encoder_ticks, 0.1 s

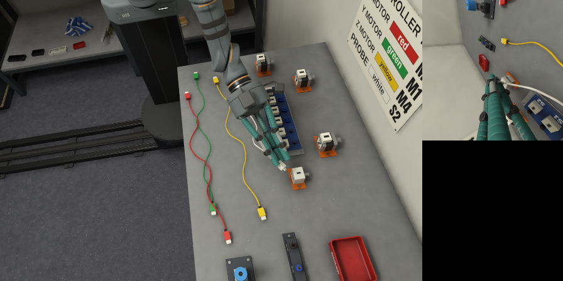R joints -25 -9 56 105 31 -55 60, 757 366 101, 85 32 -42, -8 -70 -71, 19. Torso joints 775. Camera 1068 222 774, -51 -3 -86, 13 99 -11
1759,1950,2687,3245,2404,1421,2730,19,775

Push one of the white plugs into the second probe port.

1777,1952,2622,3266,2285,1531,2528,7,775
